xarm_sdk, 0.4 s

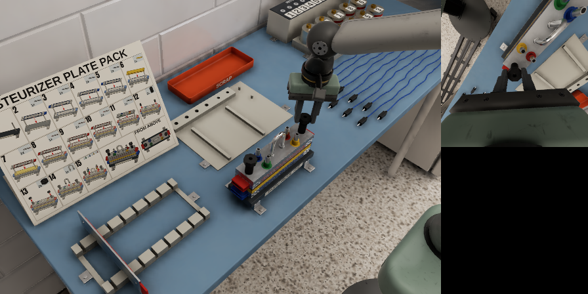R 475 119 1016, 0 0 -100, 71 70 0, 29. Base. Camera 95 825 1724, 47 -50 -73, -70 -71 4
arm.set_servo_cartesian([474.7, 119.1, 1015.7, 179.9, -0.2, 134.4])
arm.set_gripper_position(222)
base.move(0.0, 0.0, 0.0)

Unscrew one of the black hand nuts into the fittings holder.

arm.set_servo_cartesian([474.7, 117.3, 1015.6, 180.0, -0.2, 115.1])
arm.set_gripper_position(368)
base.move(0.0, -0.2, 0.0)
